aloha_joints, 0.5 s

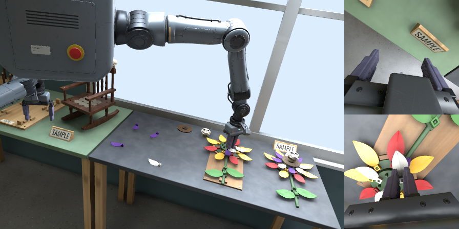R joints 32 100 -105 80 -19 18 63, 89 -730 81, 0 0 -100, -32 95 0, 13. L joints -25 16 -24 132 14 -103 15, 250 170 123, 0 0 -100, 0 -100 0, 94. Torso joints 509. Base. Camera -874 -181 739, 87 -21 -45, -17 -98 13
[-0.428, 0.278, -0.425, 2.301, 0.246, -1.805, 0.262, 1.00, 0.565, 1.741, -1.829, 1.402, -0.323, 0.306, 1.102, 0.14, 0.509, 0.000, 0.000, 0.000]

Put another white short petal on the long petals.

[-0.428, 0.278, -0.426, 2.301, 0.245, -1.805, 0.262, 1.00, 0.550, 1.624, -1.828, 1.171, -0.320, 0.425, 1.095, 0.09, 0.509, 0.000, 0.000, 0.000]
